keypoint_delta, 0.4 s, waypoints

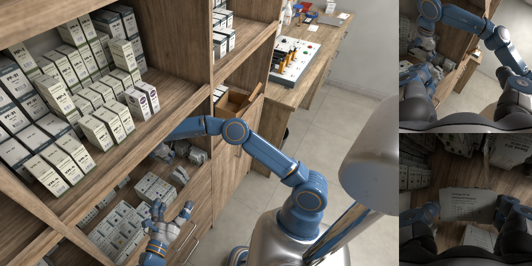R -227 850 647, -8 96 28, 92 18 -34, 82, tips 0 -50 116, 15 54 118, -15 55 118. L -120 712 328, 29 -2 96, 83 -48 -27, 99, tips 0 61 117, 15 -60 118, -15 -60 118. Camera 948, -4 74 67, 100 5 0

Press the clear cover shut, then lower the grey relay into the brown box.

R551471465473477499450491556t500521497i500481499m500481499 L490499544491458494532520499t500502499i500498499m500498499
